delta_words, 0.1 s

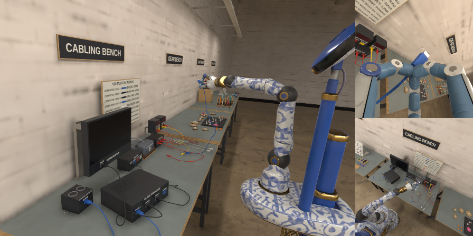R 170 126 1500, -60 15 79, 64 -49 59, 0, tips 0 -9 134, 5 3 131, -8 6 134. Base. Camera 702, 1 24 97, 100 -6 0

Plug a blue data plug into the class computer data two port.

R left 19 down 7 near 49 tipnear 2 ccw 1 tipright 2 open 25t500523478i475485470m528482466 B500500500
